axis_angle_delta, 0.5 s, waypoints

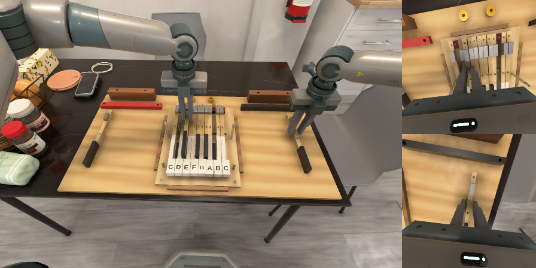R 582 -317 39, 0 0 -100, 1 -100 0, 23. L 599 68 78, 1 1 -100, 1 -100 -1, 11. Base. Head 2 51. Camera 132 2 564, 62 2 -78, 4 -100 0

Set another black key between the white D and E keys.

right position: 0.0 0.0 -0.3
left position: 0.0 0.0 -0.9; gripper: 0.0
base: 0.0 0.0 0.0
